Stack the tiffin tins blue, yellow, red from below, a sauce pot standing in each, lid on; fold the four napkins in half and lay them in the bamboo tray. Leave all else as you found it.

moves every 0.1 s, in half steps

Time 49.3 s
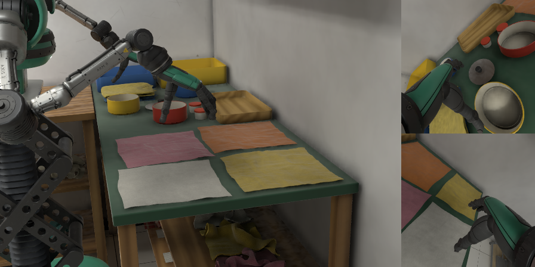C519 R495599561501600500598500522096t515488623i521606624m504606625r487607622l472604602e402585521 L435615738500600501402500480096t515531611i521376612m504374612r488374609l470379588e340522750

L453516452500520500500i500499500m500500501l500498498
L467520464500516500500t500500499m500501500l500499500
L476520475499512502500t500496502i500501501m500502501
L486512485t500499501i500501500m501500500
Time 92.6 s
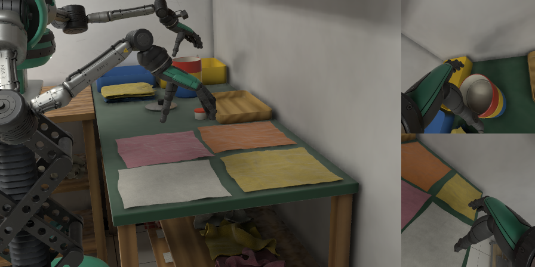C519 R495599561501600500598500522096t515488623i521606624m504606625r487607622l472604602e402585521 L485596785505600505435507424096t515531611i521375612m504375613r488375610l471380590e383556748

L500474500
L500484500
hold
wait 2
Lt500499501i500501501
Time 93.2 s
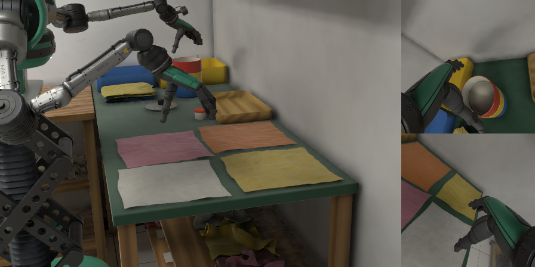C519 R495599561501600500598500522096t515488623i521606624m504606625r487607622l472604602e402585521 L486594785505600505435507424096t515531611i521375612m504375613r488375610l471380590e384555748

Lt500495504i501506505m501503503r499511504l500500501
Lt501490507i502513509m501509507r499546506l501524514
Lt499485509i502514509m502515510r501578480l505561511
Lt499485508i502512507m502515509r503569456l508576482
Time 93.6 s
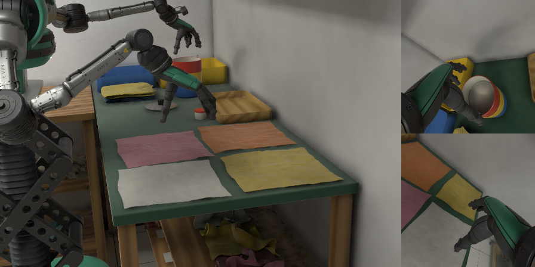C519 R495599561501600500598500522096t515488623i521606624m504606625r487607622l472604602e402585521 L486594785505600505435507424096t515520620i523388621m505386621r488440605l474424605e384555748

Lt501490505i501508504l507554459
Lt501495502l503521463
Lm500502501l500502480
Li500502501m500502500r500500494l500500493
